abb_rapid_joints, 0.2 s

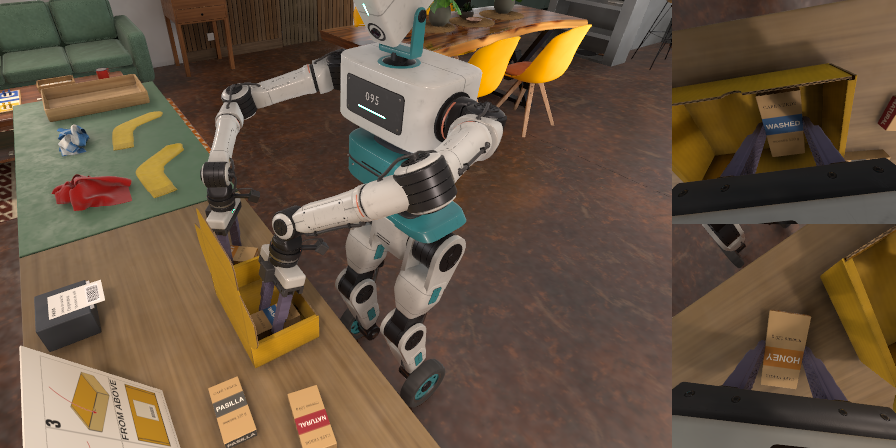R joints 75 30 -92 83 -102 79 -81, 503 -151 21, -1 0 -100, 70 72 0, 61. L joints 98 24 -126 92 -101 51 69, 538 123 39, 27 -2 -96, 9 100 0, 61. Torso joints 393. Base. Camera 805 728 818, -47 -63 -62, -80 60 0
T_ROB_R: MoveAbsJ [74.6,30.0,-92.4,83.0,-101.9,78.7,-81.2], vmax, fine, tool0;
T_ROB_R: g_MoveTo 61.2;
T_ROB_L: MoveAbsJ [98.0,23.6,-125.6,92.4,-100.6,50.7,69.4], vmax, fine, tool0;
T_ROB_L: g_MoveTo 61.2;
Set_torso [393.4];
Set_base [0.0,0.0,0.0];

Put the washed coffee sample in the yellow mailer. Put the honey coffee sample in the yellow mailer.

T_ROB_R: g_MoveTo 57.0;
T_ROB_L: MoveAbsJ [96.5,23.1,-126.0,91.4,-101.7,49.8,69.9], vmax, fine, tool0;
T_ROB_L: g_MoveTo 73.2;
